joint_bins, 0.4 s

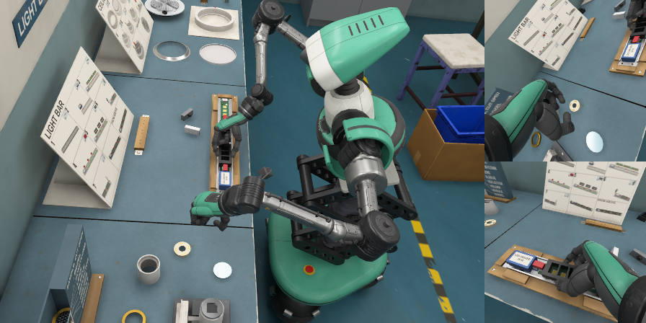R joints 135 31 -113 129 -128 52 -51, 477 77 820, -1 52 -85, 100 -1 -1, 22, tips 14 21 124, 15 70 125, 6 45 63, -10 42 56, -22 42 51. L joints 129 89 -88 95 109 -78 -27, 523 443 920, -1 0 -100, -83 56 1, 11, tips 17 -29 106, 18 -65 108, 7 -44 74, -10 -40 66, -21 -39 59. Torso joints 93. Base. Camera 569 1168 1852, -10 -71 -69, -99 2 12

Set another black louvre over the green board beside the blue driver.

128 131 130 130 127 128 131 17 128 128 128 128 128 128 128 128 128 128 128 128 128 128 128 128 128 128 128 128 128 128 27 128 128 128 128 128 128 128 128 128 128 128 128 128 128 128 128 128 128 128
